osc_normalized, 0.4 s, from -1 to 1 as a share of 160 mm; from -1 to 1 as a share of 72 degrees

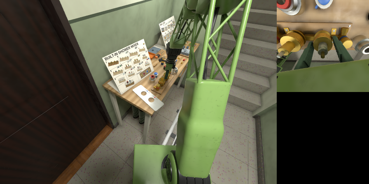R 720 -25 53, 0 0 -100, 95 -30 0, 58. Camera 18 197 641, 66 2 -76, 3 -100 0

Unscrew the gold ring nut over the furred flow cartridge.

[0.004, 0.000, -0.001, 0.000, 0.001, -0.486, -0.12]
